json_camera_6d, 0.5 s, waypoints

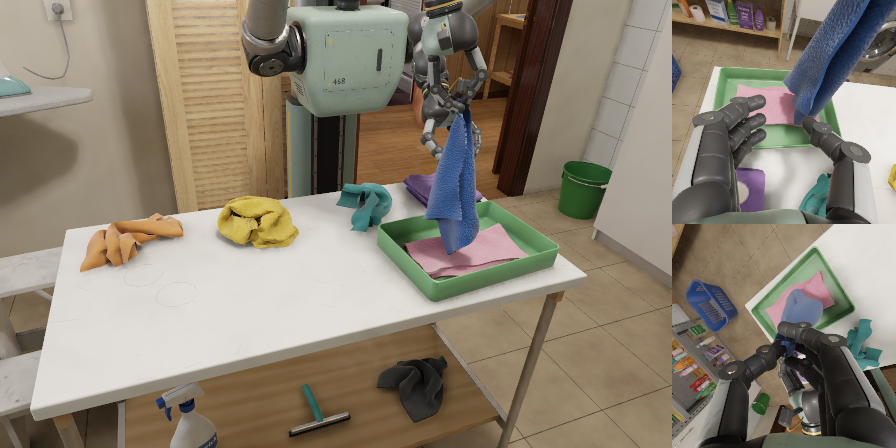R 219 -215 843, 27 88 39, -94 16 30, 3, tips 0 -6 143, 23 2 144, 0 15 148, -23 6 145. L 248 -142 1009, 17 93 -33, -94 5 -33, 42, tips 0 31 145, 23 -29 147, 0 -29 147, -23 -28 147. Base. Camera 1374, 3 -86 -51
{"right": {"position": [0.219, -0.215, 0.843], "rotation": [-0.202, 0.446, -0.872, -0.940, 0.161, 0.300], "gripper": 0.003, "thumb": [0.000, -0.006, 0.143], "index": [0.023, 0.002, 0.144], "middle": [0.000, 0.015, 0.148], "ring": [-0.023, 0.006, 0.145]}, "left": {"position": [0.248, -0.142, 1.009], "rotation": [0.289, -0.368, -0.884, -0.942, 0.054, -0.330], "gripper": 0.042, "thumb": [0.000, 0.031, 0.145], "index": [0.023, -0.029, 0.147], "middle": [0.000, -0.029, 0.147], "ring": [-0.023, -0.028, 0.147]}, "base": [0.000, 0.000, 0.000]}

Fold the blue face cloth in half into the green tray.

{"right": {"position": [0.218, -0.215, 0.842], "rotation": [-0.201, 0.446, -0.872, -0.940, 0.162, 0.299], "gripper": 0.000, "thumb": [0.000, 0.001, 0.139], "index": [0.023, 0.002, 0.144], "middle": [0.000, 0.005, 0.144], "ring": [-0.023, 0.004, 0.144]}, "left": {"position": [0.231, -0.139, 1.005], "rotation": [0.171, -0.411, -0.896, -0.968, 0.098, -0.229], "gripper": 0.041, "thumb": [0.000, 0.030, 0.145], "index": [0.023, -0.028, 0.147], "middle": [0.000, -0.028, 0.147], "ring": [-0.023, -0.028, 0.147]}, "base": [0.000, 0.000, 0.000]}
